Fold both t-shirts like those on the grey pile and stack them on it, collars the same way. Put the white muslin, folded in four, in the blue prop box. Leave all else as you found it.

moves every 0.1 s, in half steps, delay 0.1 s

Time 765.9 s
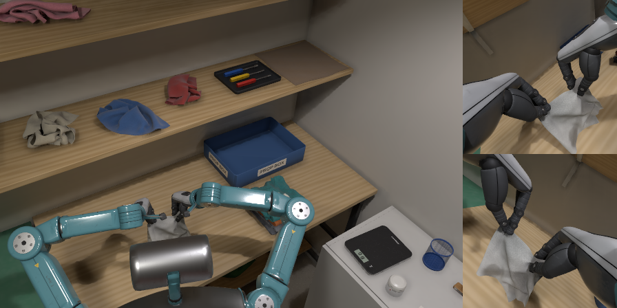C540 R462780495476597493439491579000t516537625i522549625m503547625e561747472 L442774484522596516527509404000t514455623i524455624m503448626e368740432

hold
hold
hold
hold
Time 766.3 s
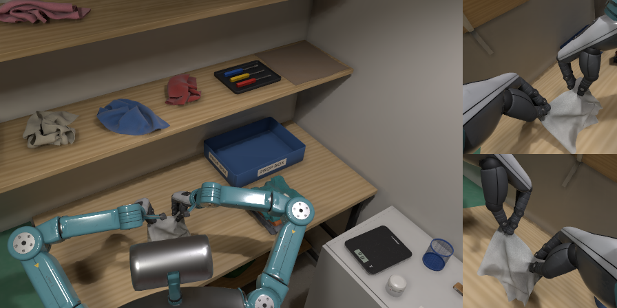C540 R462780495476597493439491579000t516537625i522549625m503547625e561747472 L442774484522596516527509404000t514455623i524455624m503448626e368740432

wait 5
R500492502502500500500 L500492502502500500500
R499484504506502501500 L501484504505502503500
R501478504508502502500 L501478504507502506500
R501474504509500504500 L501474506509500506500
R501472506509500504500 L498472508509500504500
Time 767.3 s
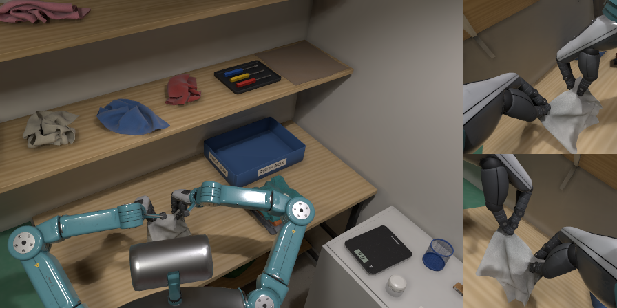C540 R462777495476597496440488579000t516537625i522549625m503547625e561746472 L442771485520596518526513404000t514455623i524455624m503448626e369739432

R501472506509502504500 L498472508509500504500
R498472508511502504500 L498470508509502506500
R501470506511502504500 L501470506511502506500
R501470506511502504500 L503470507511500506500
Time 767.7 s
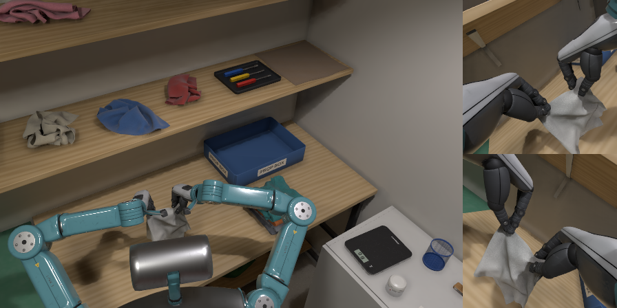C540 R462771497473596504441480578000t516537625i522549625m503547625e562745471 L442765487517595525525520405000t514455623i524455624m503448626e370736431

R501470506511500504500 L500472508511500506500
R501472506509500504500 L500472508509502506500
R501474506510502502500 L499474506509502506500
R499478506510502502500 L499478506507500504500e506486491
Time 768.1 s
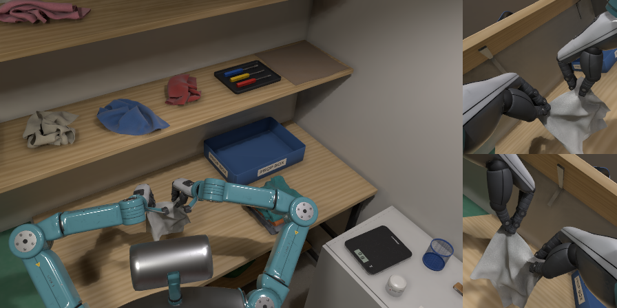C540 R462764499470595511442472576000t516537625i522549625m503547625e562743470 L442759489512594532523529407000t514455623i524455624m503448626e372734430

R499482504507500504500e501492494 L499482504505500503500
R499490504 L502490502503500503500
hold
L500500502
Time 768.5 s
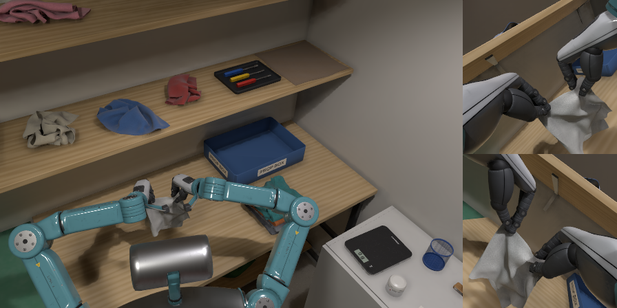C540 R462760500468593516443467575000t516537625i522549625m503547625e563742469 L442755490510593536522533408000t514455623i524455624m503449626e373731429

hold
hold
hold
hold
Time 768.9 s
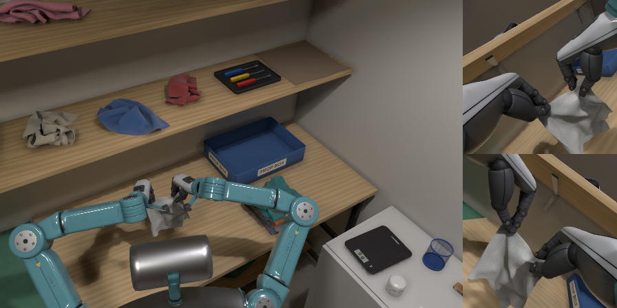C540 R462761500468593516443467575000t516537625i522549625m503547625e562742469 L442755490510593536522533408000t514455623i524455624m503449626e373732429

B500499500
B502495501
B504488503
B507479504
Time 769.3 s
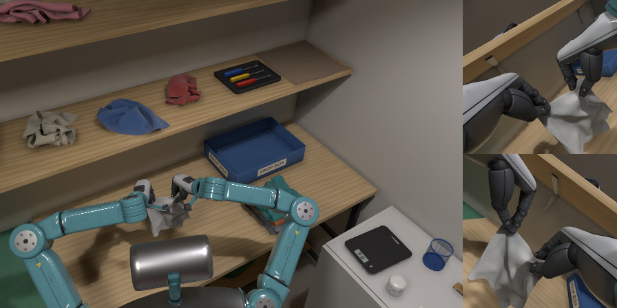C540 R462760500468593516443467575000t516537625i522549625m503547625e563742469 L442754490510593536522533408000t514455623i524455624m503449626e374732429

R504500501 B510470505
R504500501 B513462507
L502500500 B515455508
B517450509
